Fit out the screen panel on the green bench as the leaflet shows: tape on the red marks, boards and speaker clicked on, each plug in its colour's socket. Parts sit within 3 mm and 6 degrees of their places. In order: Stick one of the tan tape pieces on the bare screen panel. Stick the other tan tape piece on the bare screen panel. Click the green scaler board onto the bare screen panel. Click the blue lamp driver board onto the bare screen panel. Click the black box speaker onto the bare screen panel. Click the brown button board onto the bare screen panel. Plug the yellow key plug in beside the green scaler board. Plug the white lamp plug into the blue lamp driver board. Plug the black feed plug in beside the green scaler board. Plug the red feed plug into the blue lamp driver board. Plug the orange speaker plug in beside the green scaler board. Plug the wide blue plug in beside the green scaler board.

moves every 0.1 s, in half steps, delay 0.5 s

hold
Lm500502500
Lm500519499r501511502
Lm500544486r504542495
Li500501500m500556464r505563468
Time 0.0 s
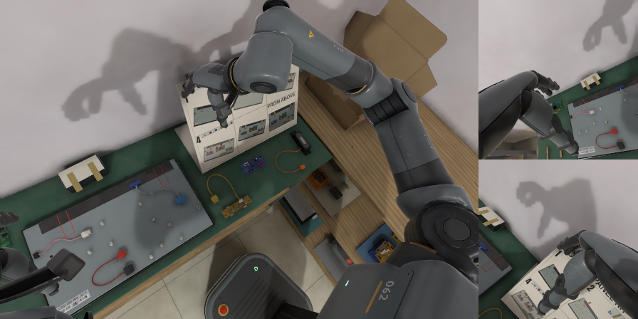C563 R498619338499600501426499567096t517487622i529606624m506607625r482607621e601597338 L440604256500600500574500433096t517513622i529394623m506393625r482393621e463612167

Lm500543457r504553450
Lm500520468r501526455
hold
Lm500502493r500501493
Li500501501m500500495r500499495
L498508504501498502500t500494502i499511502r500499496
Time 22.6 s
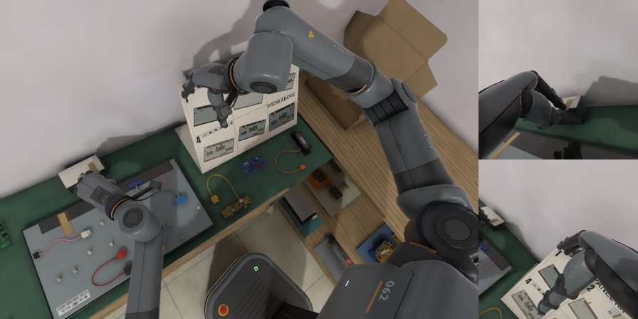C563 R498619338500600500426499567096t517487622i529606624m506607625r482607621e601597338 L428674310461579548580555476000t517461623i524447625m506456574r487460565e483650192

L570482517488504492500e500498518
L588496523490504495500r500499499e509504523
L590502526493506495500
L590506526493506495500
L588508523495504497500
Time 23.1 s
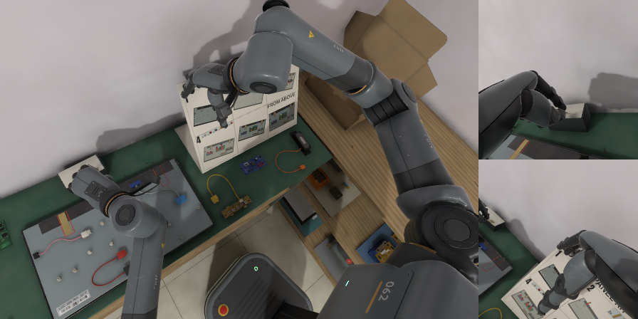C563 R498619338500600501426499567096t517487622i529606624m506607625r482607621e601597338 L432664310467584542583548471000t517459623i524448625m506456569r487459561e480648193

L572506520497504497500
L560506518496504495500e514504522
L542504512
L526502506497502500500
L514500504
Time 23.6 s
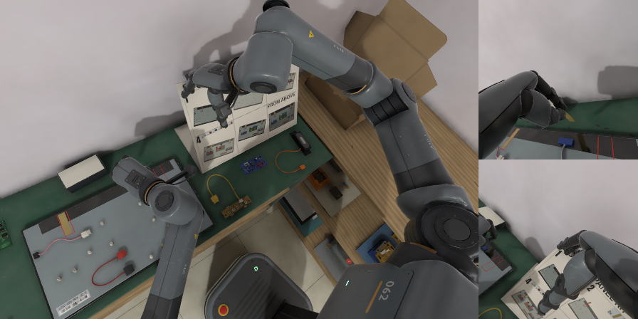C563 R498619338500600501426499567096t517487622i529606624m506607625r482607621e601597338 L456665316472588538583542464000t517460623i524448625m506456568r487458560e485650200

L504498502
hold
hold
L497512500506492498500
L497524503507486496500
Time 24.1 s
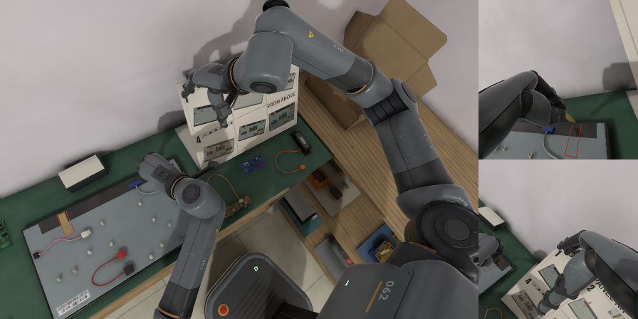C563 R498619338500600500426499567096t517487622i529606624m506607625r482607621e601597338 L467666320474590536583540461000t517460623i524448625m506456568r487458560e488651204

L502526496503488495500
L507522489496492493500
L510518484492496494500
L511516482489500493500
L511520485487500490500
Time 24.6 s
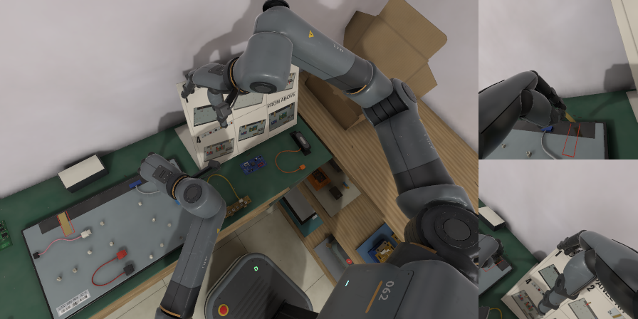C563 R498619338500600501426499567096t517487622i529606624m506607625r482607621e601597338 L466669320474589538586539467000t517460623i524448625m506456568r487458560e489653205

L508522488487500490500
L505520493487500490500
L503516495488500492500
L503508497492500496500e495494507
hold
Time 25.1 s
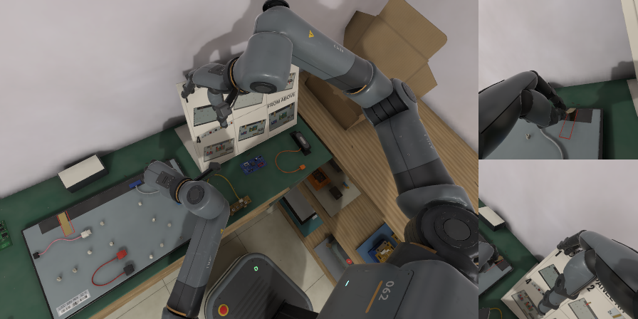C563 R498619338500600501426499567096t517487622i529606624m506607625r482607621e601597338 L469675316479593530589530467000t517460623i524448625m506456568r487458560e492654204

L500500500
hold
L498500501
L495500504496500495500
L494500508491500492500
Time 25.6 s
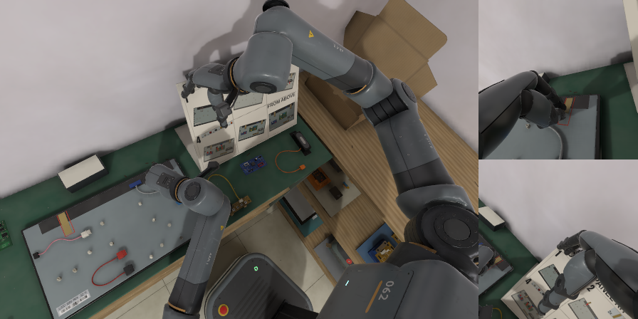C563 R498619338500600500426499567096t517487622i529606624m506607625r482607621e601597338 L470678314484596522591523465000t517460623i524448625m506456568r487458560e492654206

L495500510482500489500
L495502507474500485500
L495500507470500481500
L497502505469500479500e490464547
L498504504470502481500e481454542
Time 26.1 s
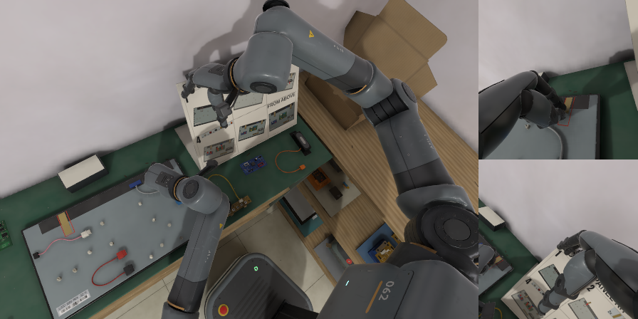C563 R498619338500600501426499567096t517487622i529606624m506607625r482607621e601597338 L469678315487597519592519464000t517460623i524448625m506456568r487458560e492653208

L498506504473502481500t502498500i499505498m500500501r500500501e482454541
L498506504480500486500
L498506501485500492500e495474522
L500506500490500495500
Lt503496499
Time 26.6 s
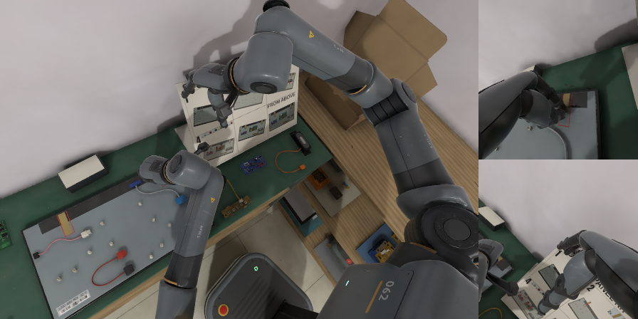C563 R498619338500600501426499567096t517487622i529606624m506607625r482607621e601597338 L469679316505600493592493463000t516459623i524448625m506456568r487458560e490644220

Lt503494499i500506498m500500499r500500499
Lt503494498m500500498
Lt502493498i499507497r500500498
L504498499m500500498e495498497
L506494498500498500500m500500498r500500498e490494495
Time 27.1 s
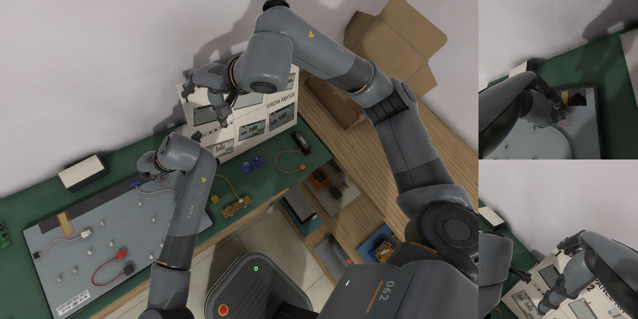C563 R498619338500600501426499567096t517487622i529606624m506607625r482607621e601597338 L469679316513597481591481464000t516460624i524449625m506456569r487458561e488638226

L506500498t503494498e490494495
L504508499503500500500e493498495
L503508500e496500495
Le499500498
hold
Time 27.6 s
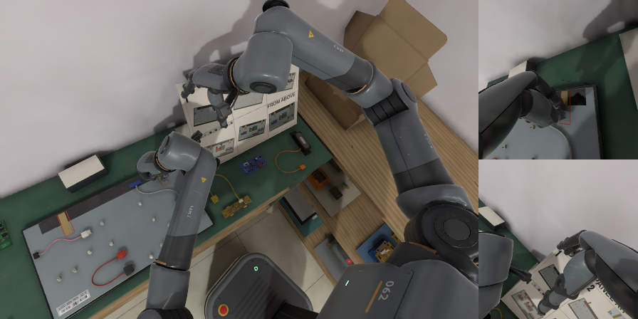C563 R498619339500600500426499567096t517487622i529606624m506607625r482607621e601597338 L469678316513597481592481465000t517459623i524448625m506456566r487458559e487637225

hold
L501498502500498500500
L500494503
L498500504500498500500t502496499i499506498r500499500
L498508504499498498500t502497500i500504499m500500501r500500501
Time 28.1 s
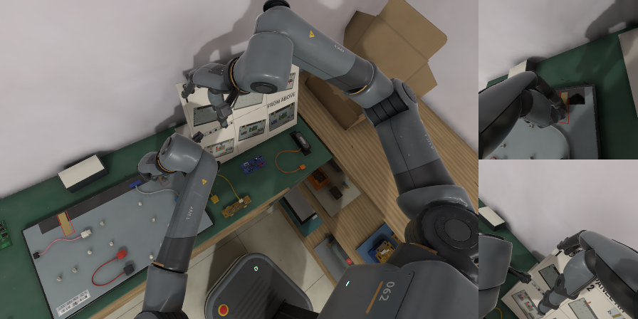C563 R498619338500600501426499567096t517487622i529606624m506607625r482607621e601597338 L469679316513597482592481465000t517459623i524449625m506456565r487458558e486636225

Lm500500502r500500502
Lt502496499
Lm500500502
L500506500i500504498
Lt503494498i500505498
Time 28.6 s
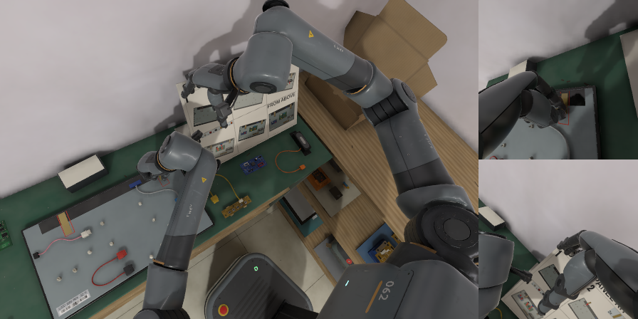C563 R498619338500600501426499567096t517487622i529606624m506607625r482607621e601597338 L469679316514597481592481467000t517460623i524449625m506456566r487458558e487636226

Lm500500499r500500499
L500506500t503493498i500506498m500500498
L500508500
Lm500500498r500500499
hold
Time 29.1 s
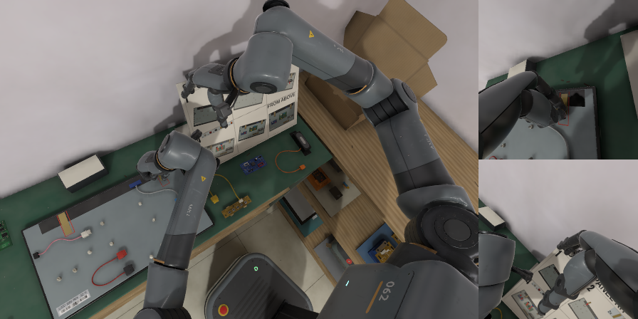C563 R498619338500600501426499567096t517487622i529606624m506607625r482607621e601597338 L469679317514597481592480467000t517460624i524449625m506456568r487458560e487636226

hold
Lt500502500i500499500
Lt499506501m500500501
Lt499506501
Lt499506501
L503508500t499506501
Lt499506501
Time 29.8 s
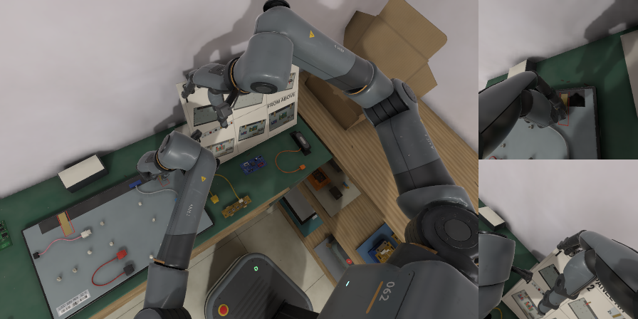C563 R498619338499600501426499567096t517487622i529606624m506607625r482607621e601597338 L469679317514597482592481467000t517460624i524450625m506456565r487458559e487636226

Lt499506501
Lt500506501
hold
hold
L506496495
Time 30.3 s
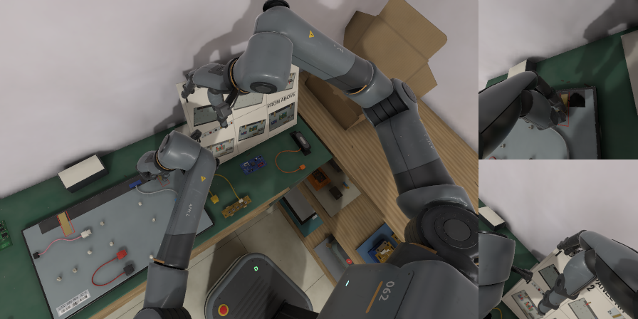C563 R498619338500600501426499567096t517487622i529606624m506607625r482607621e601597338 L469679317514597482592481467000t515465624i524450624m506456566r487458559e487636226

L508488488
L510488481t500507501
L512498474
L507510481t499506500
Lt499506500
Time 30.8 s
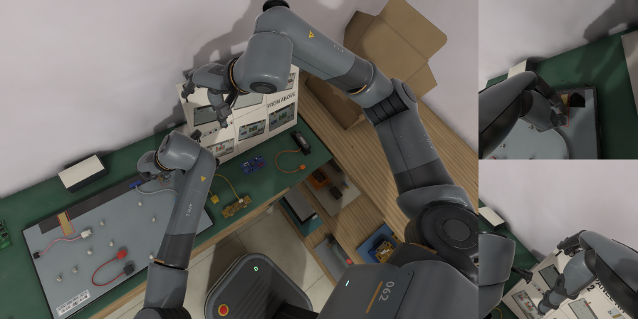C563 R498619338500600501426499567096t517487622i529606624m506607625r482607621e601597338 L469679317514597482592481467000t513470625i524451624m506456566r487458559e487636226

L501504502t499506500
L500500500t499506500
Lt499506500
L497494500t499506500
L498492501t499506500
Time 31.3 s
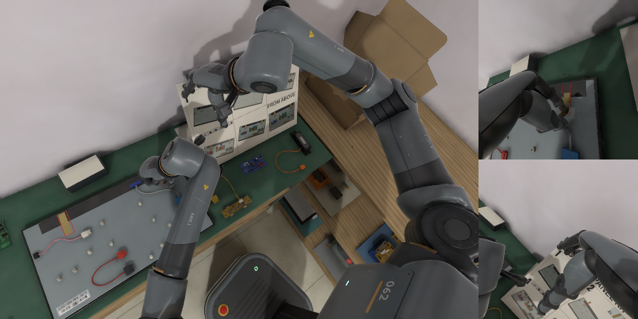C563 R498619338500600501426499567096t517487622i529606624m506607625r482607621e601597338 L471679312514597482592481467007t514476625i524450624m506456566r487458559e486639222

L498498501t499506500
L500506500
L500502500t499503499
L500494500
L493486511
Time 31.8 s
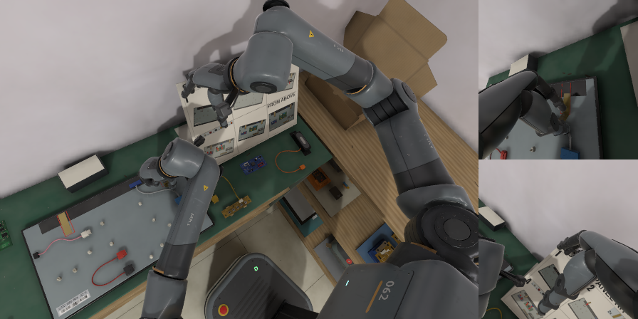C563 R498619338500600500426499567096t517487622i529606624m506607625r482607621e601597338 L471678312514597481592480467017t512485626i524449624m506456566r487458559e486638222

L485484523t500503499
L477490535t500505499
L473498539t499505499
L482508528t499506499
L492516512
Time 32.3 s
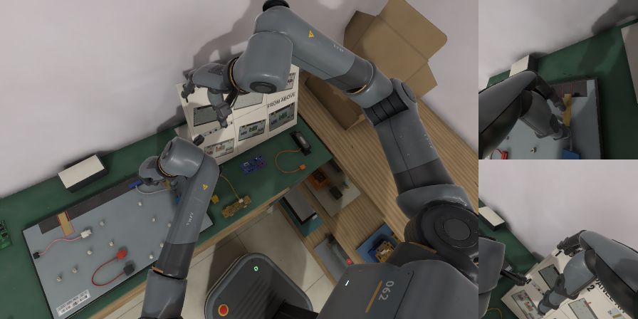C563 R498619338500600500426499567096t517487622i529606624m506607625r482607621e601597338 L471678312514597481592480467022t511491625i524449624m506456566r487458559e486638223

L498516504
L500508500
L500494500
L500480497
L506462492e481486493
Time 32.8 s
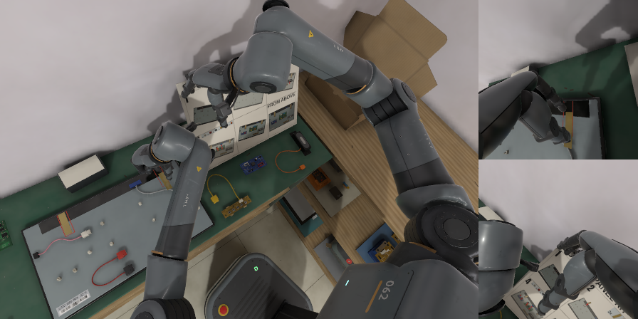C563 R498619339500600500426499567096t517487622i529606624m506607625r482607621e601597338 L466677321514597481592480467028t510497623i524449625m506456566r487458559e488633230

L511454485e471480488
L511458485e478484490
L509472489e489492493
L506486495
hold
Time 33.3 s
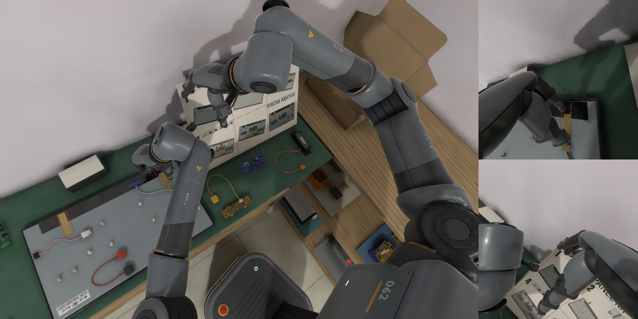C563 R498619339500600500426499567096t517487622i529606624m506607625r482607621e601597338 L466676320514597481592480467030t510499623i524449625m506456566r487458559e487632229

L500500500
hold
L502500499
L505510493
L510524487
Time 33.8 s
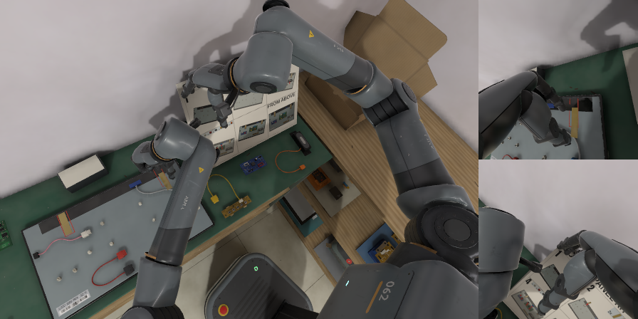C563 R498619338500600500426499567096t517487622i529606624m506607625r482607621e601597338 L468668318514597482592481467030t510499623i524449625m506456566r487458558e483630228

L514534483
L516538481
L511534485
L505526493
L502514499
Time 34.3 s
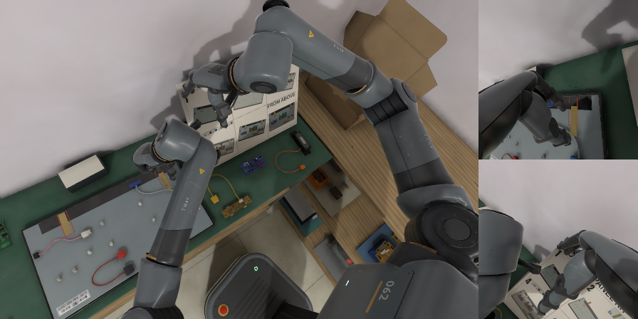C563 R498619338500600500426499567096t517487622i529606624m506607625r482607621e601597338 L469670317514597481592480467030t510499623i524449625m506456566r487458558e484631226

hold
hold
hold
hold
L499500498
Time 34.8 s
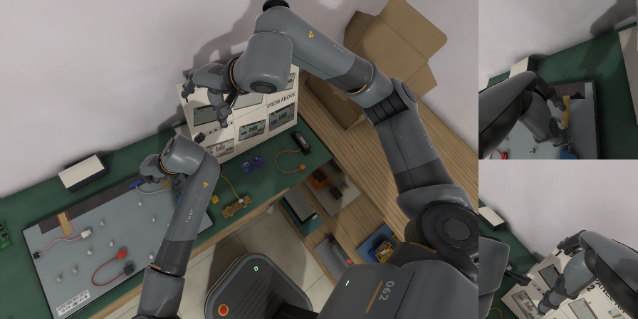C563 R498619338500600500426499567096t517487622i529606624m506607625r482607621e601597338 L472678314514597481592480467030t510499623i524449625m506456566r487458558e484636223

L500502500
L500502500
L500502500
hold
L500502500
L502502499
L502502499
L500504500
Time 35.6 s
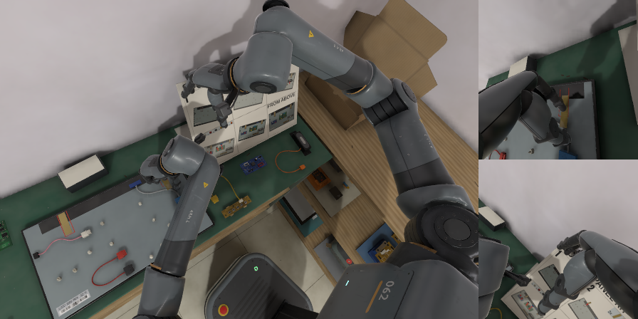C563 R498619338500600500426499567096t517487622i529606624m506607625r482607621e601597338 L471679314514597481592480467030t510499623i524449625m506456566r487458559e484636223

hold
L500500500
hold
hold
hold
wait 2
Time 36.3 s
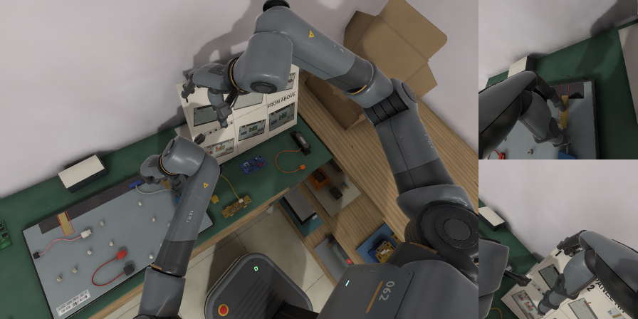C563 R498619338500600500426499567096t517487622i529606624m506607625r482607621e601597338 L471679314514597481592480467030t510499623i524450624m506456566r487458558e485636223

L498500501
L495500504
L495500507
L494500508
L494500508
L494500505
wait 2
L500500500
hold
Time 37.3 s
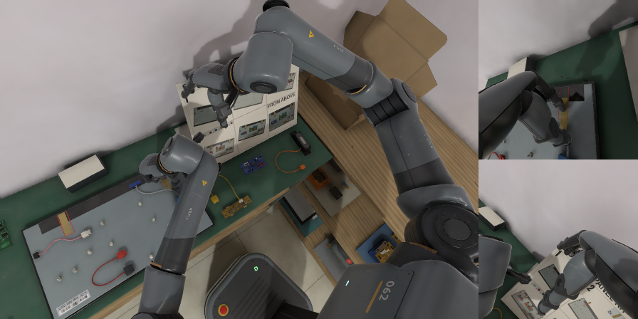C563 R498619338500600501426499567096t517487622i529606624m506607625r482607621e601597338 L470679315514597481592480467029t510499623i524450624m506456566r487458559e485635225

L500498500
L500486500500504500500
L502472499502508499500
L503476497504520499500
L503488497504532499500
L503494497504536499500
L502494496507536499500
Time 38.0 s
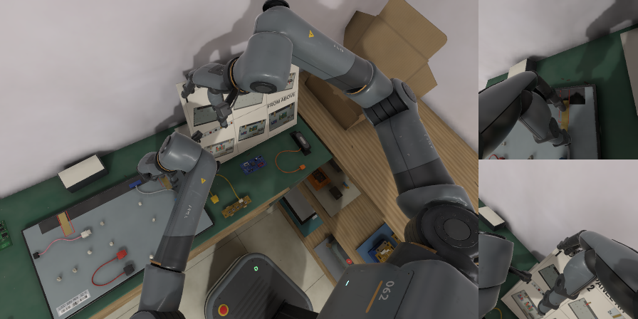C563 R498619338500600500426499567096t517487622i529606624m506607625r482607621e601597338 L469678316514597481592480466030t510499623i524449624m506456566r487458558e485634225

L503494497507538499500
L503492497506538498500
L503492497506536498500
L502494496506536498500
L505494496507538496500e482494473
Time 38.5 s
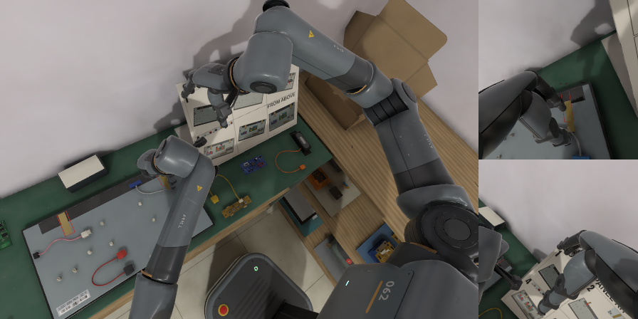C563 R498619338500600500426499567096t517487622i529606624m506607625r482607621e601597338 L470674315509598482579482441030t510499623i524449624m506456566r487458558e480635218

L503494497507536496500
L502494496506534498500
L503494497506534498500
L503494497504528499500
L502496499504518499500
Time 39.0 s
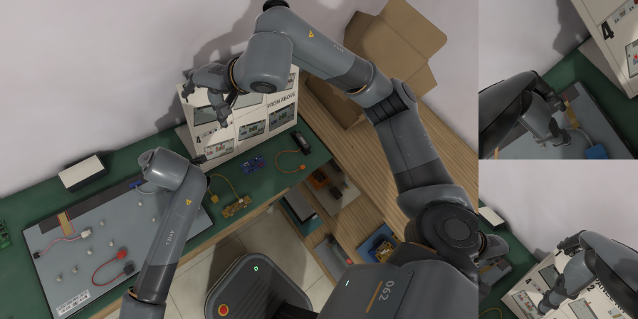C563 R498619338500600500426499567096t517487622i529606624m506607625r482607621e601597338 L471672315505599485552485416030t510499623i524449625m506456566r487458559e476634211

L499498498502510499500
hold
L500500500
hold
hold
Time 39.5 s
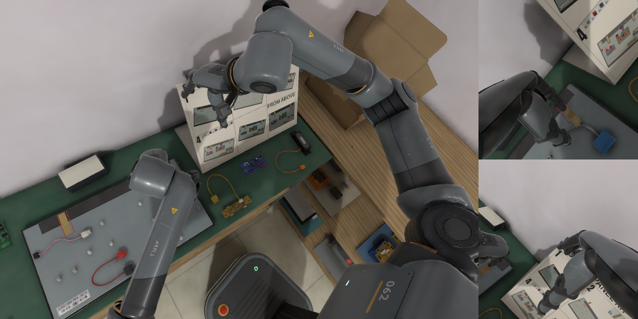C563 R498619338500600500426499567096t517487622i529606624m506607625r482607621e601597338 L471671314503599489527488404030t510499623i524449625m506456566r487458558e473633207

Lt501501500i501492502
Lt503506500i503474504m500500503r500500501
Lt505511500i504458502m500500505r500501504
Lt506510499i504458498m500500506r500501506
Lt505508499m500500506r500501506
Lt503505499i502484496r500501505
hold
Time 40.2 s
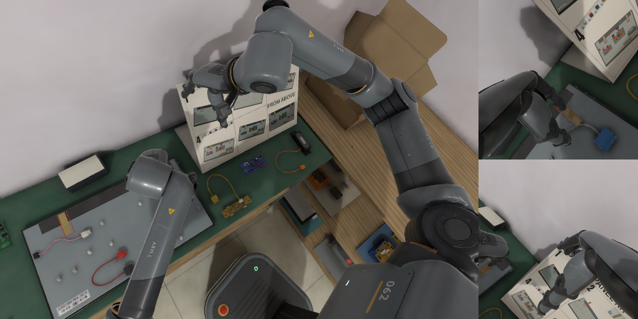C563 R498619338500600500426499567096t517487622i529606624m506607625r482607621e601597338 L471671314503599489525488404036t511500623i525440627m506456567r487458559e473633207

hold
hold
L502502499502508499500t500497501i500504501
L503504497504518499500t499491502i499509502
L502506496504528499500t500489502i499511501
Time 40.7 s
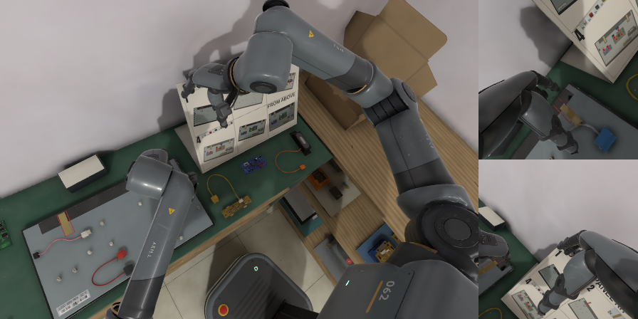C563 R498619338500600500426499567096t517487622i529606624m506607625r482607621e601597338 L471671314503599489525488404071t517513622i529395624m506456575r487460566e473633207

L502506496504534499500t500490501i499513498
L502506499507534499500t500490498i499510495
L503506497506534498500t500490493i499511489
L502506496506536498500t500489488i499512486
L500504497506536498500t500489486i499511489
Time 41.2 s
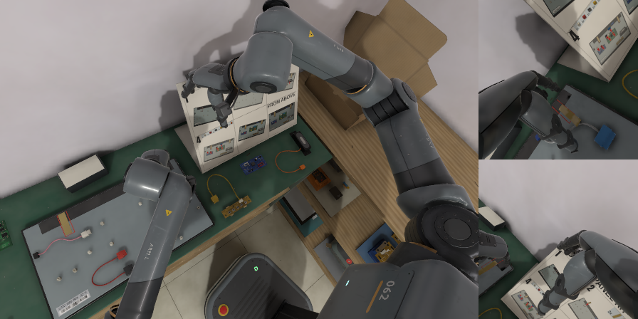C563 R498619338500600500426499567096t517487622i529606624m506607625r482607621e601597338 L472672314502599490513490401060t517505624i528403625m506456575r487460567e473633205

L502506496506534498500t500490489i499510494
L503508497506534498500t500490494i499509498
L503508497504534499500t500490498i499511500
L503506497504536499500t500489500i500505500
L503506497506534498500i500505500
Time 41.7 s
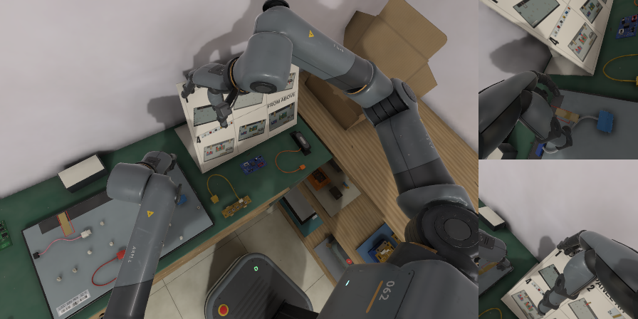C563 R498619338500600500426499567096t517487622i529606624m506607625r482607621e601597338 L472674313501600495479495402032t517488613i527423611m506456575r487460567e471632204

L503506497506532498500t500502500i500502499m500500499r500500499
L500504497504526499500i500502500m500500501r500499500
L500502497503516500500t500500499
L502502499502508499500t500497500m500500501
Lt500496500
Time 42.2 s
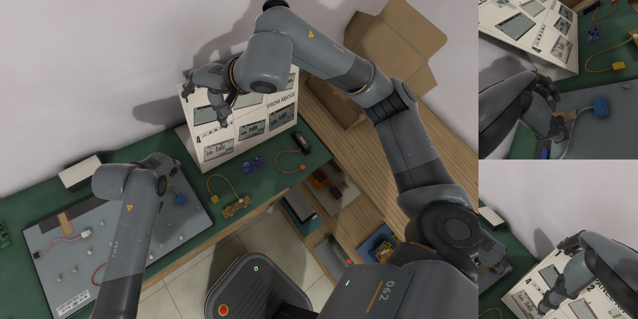C563 R498619338500600500426499567096t517487622i529606624m506607625r482607621e601597338 L473676313502600500449501414012t517473608i526435609m506456575r487460567e472631206

Lt500500499i500501500m500500499
Lt500498499i500503499m500500498r500500498
L500502500t500500499i500500499m500500499r500501500
L499512498498500501500t500497500i500502499m500500499r500500499
L497522500t500499501i500498501m500500501r500500501
